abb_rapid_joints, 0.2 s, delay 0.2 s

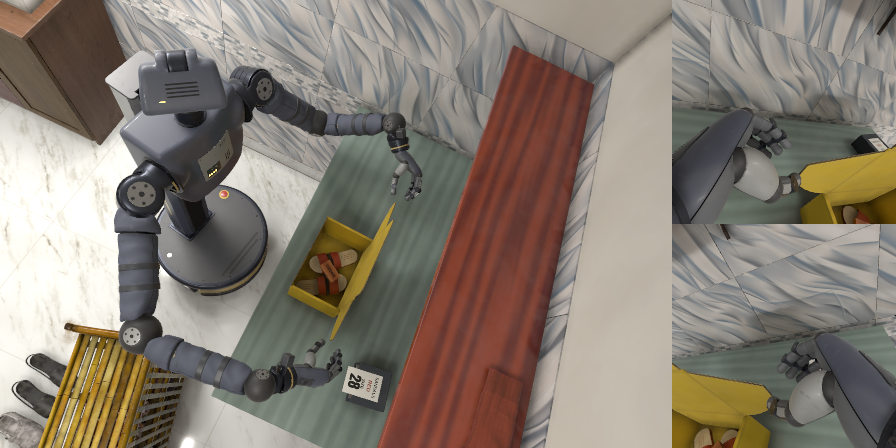R joints 68 52 -61 71 118 -47 19, 680 -241 1049, -1 84 -54, 100 1 0, 32, tips 15 24 125, 21 70 125, 4 71 125, -12 71 121, -27 73 109. L joints 30 31 9 99 64 -77 41, 612 289 1049, 21 -81 -55, -97 -26 0, 32, tips 15 -23 125, 21 -70 125, 4 -70 125, -13 -71 121, -28 -73 109. Torso joints 681. Base. Camera 557 -409 2190, -5 39 -92, 82 54 18
T_ROB_R: MoveAbsJ [68.4,52.0,-60.5,71.2,117.5,-46.7,19.0], vmax, fine, tool0;
T_ROB_R: g_MoveTo 31.8;
T_ROB_R: Set_thumb [15.3,23.7,124.6];
T_ROB_R: Set_index [20.8,70.4,125.0];
T_ROB_R: Set_middle [4.2,70.7,125.0];
T_ROB_R: Set_ring [-12.5,71.2,121.4];
T_ROB_R: Set_little [-27.1,73.0,108.9];
T_ROB_L: MoveAbsJ [30.1,31.1,9.5,98.8,63.6,-76.8,41.0], vmax, fine, tool0;
T_ROB_L: g_MoveTo 32.1;
T_ROB_L: Set_thumb [15.0,-23.3,124.6];
T_ROB_L: Set_index [20.9,-70.4,125.3];
T_ROB_L: Set_middle [4.3,-70.3,125.3];
T_ROB_L: Set_ring [-12.9,-71.1,121.1];
T_ROB_L: Set_little [-28.0,-73.5,109.3];
Set_torso [680.8];
Set_base [0.0,0.0,0.0];

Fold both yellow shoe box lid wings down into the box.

T_ROB_R: MoveAbsJ [68.4,52.2,-61.4,74.5,115.6,-44.6,22.2], vmax, fine, tool0;
T_ROB_R: g_MoveTo 22.6;
T_ROB_R: Set_thumb [15.3,29.7,123.6];
T_ROB_R: Set_index [20.8,66.4,125.0];
T_ROB_R: Set_middle [4.2,66.7,125.0];
T_ROB_R: Set_ring [-12.5,66.2,121.4];
T_ROB_R: Set_little [-27.1,68.0,108.9];
T_ROB_L: MoveAbsJ [29.7,29.9,8.0,101.4,61.4,-76.5,43.5], vmax, fine, tool0;
T_ROB_L: g_MoveTo 22.1;
T_ROB_L: Set_thumb [15.0,-29.3,124.6];
T_ROB_L: Set_index [20.9,-65.4,125.3];
T_ROB_L: Set_middle [4.3,-65.3,125.3];
T_ROB_L: Set_ring [-12.9,-67.1,121.1];
T_ROB_L: Set_little [-28.0,-68.5,109.3];
Set_base [0.1,0.0,0.0];
